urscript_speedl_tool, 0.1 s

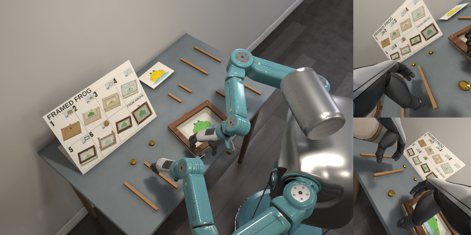R 99 1148 693, -4 100 -4, -94 -2 35, 71, tips 15 3 125, 23 90 126, 6 88 126. L -45 1146 581, 1 100 6, 88 2 -48, 61, tips 15 -10 125, 23 -87 126, 7 -87 125. Base. Camera 1234, -1 80 60, 100 1 0

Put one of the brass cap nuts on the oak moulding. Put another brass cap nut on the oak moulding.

speedl(in_tool([0.056, 0.048, 0.016, -0.05, -0.09, -0.35]), a=5) # right
rq_move(111) # right
set_thumb([0.000, 0.039, 0.003]) # right
set_index([0.000, -0.035, -0.004]) # right
set_middle([0.000, -0.039, 0.000]) # right
speedl(in_tool([0.143, -0.170, 0.022, 0.08, -0.14, 0.02]), a=5) # left
rq_move(147) # left
set_thumb([0.000, -0.029, 0.001]) # left
set_index([0.000, 0.026, 0.001]) # left
set_middle([0.000, 0.041, 0.000]) # left
set_base([0.000, 0.000, 0.00])
